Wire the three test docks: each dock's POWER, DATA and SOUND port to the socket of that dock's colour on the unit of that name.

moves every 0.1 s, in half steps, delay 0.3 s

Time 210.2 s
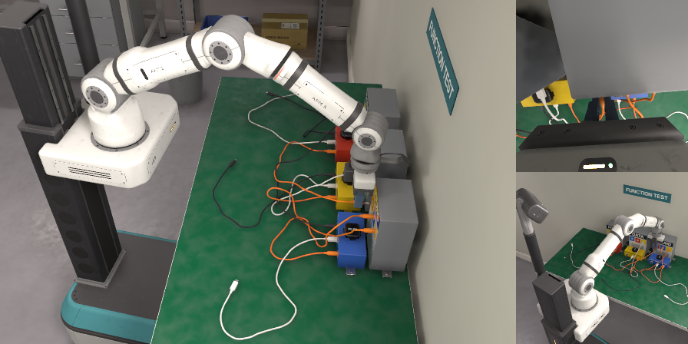C544 R564749480500600499491499400009e486651511

R504498502
R510496501
R512496499
R510498499
R508500499
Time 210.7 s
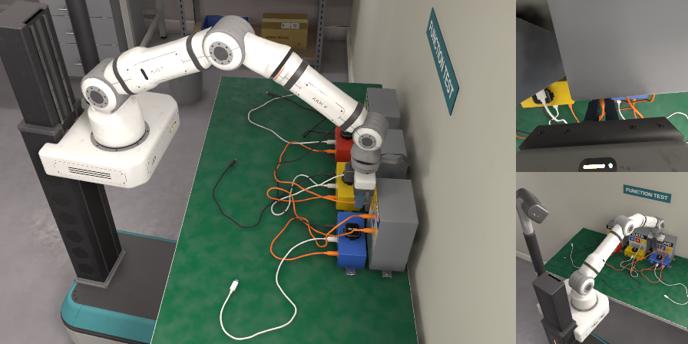C544 R565749480500600499491499400009e486652511

R508500499500498498500
R510500499
R512500499500500498500
hold
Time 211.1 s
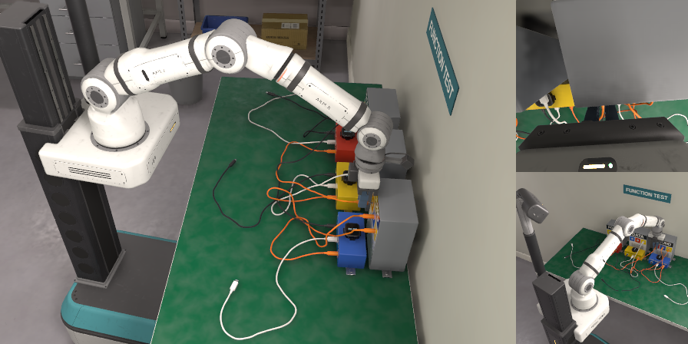C544 R567749480500600499491499400009e487654511

hold
hold
hold
R510500499
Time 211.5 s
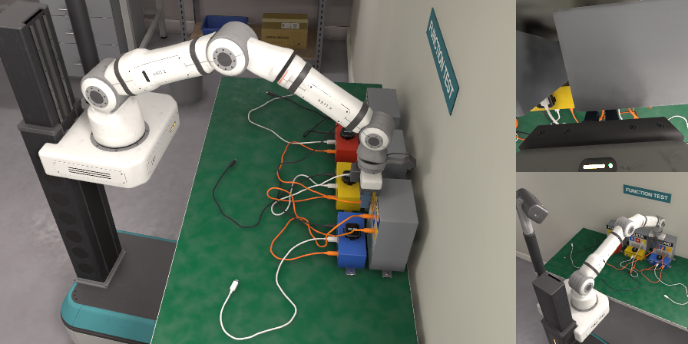C544 R568749480501600499491499400009e488655511

R514500499500500496500
R518500499
R522500499
R526500498
R526500498500500494500
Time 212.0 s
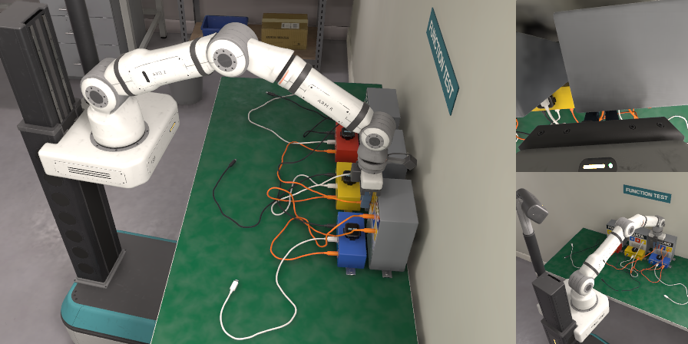C544 R568749479501600499491499400009e488656510

R522500499499500492500
hold
hold
hold
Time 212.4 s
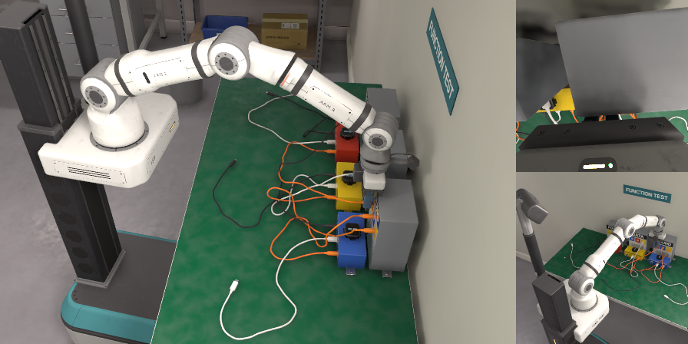C544 R570749479500600499491499400009e489658510

R514500499500500494500
R504500500500500496500
R500498500500500498500
R498498500
R496498500500500500500
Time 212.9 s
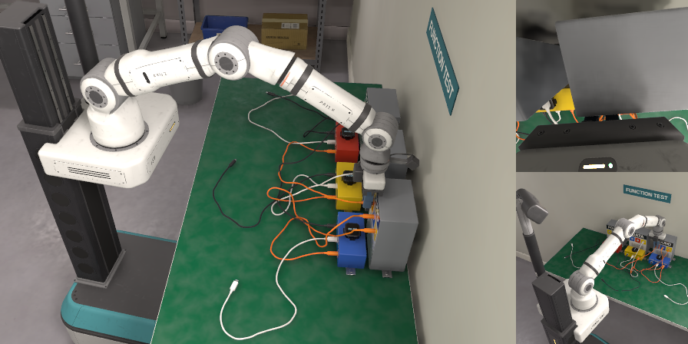C544 R570749479501600499491500400009e488657510

hold
hold
R496498500500500500516
hold
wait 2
